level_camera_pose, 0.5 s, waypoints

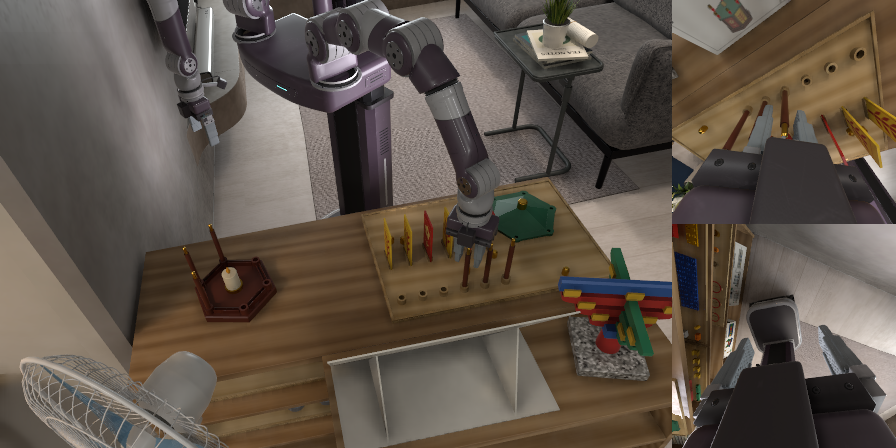R -466 826 1260, -1 100 0, -64 -1 77, 94. L 205 872 759, 0 100 0, -87 0 50, 32. Base. Camera 996, -7 70 71, 100 10 0
R384706565499600500436499577094 L551718440500600500413500550032 B500500500

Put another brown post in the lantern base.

R383706565499600501437499577094 L551720440501600500413501550032
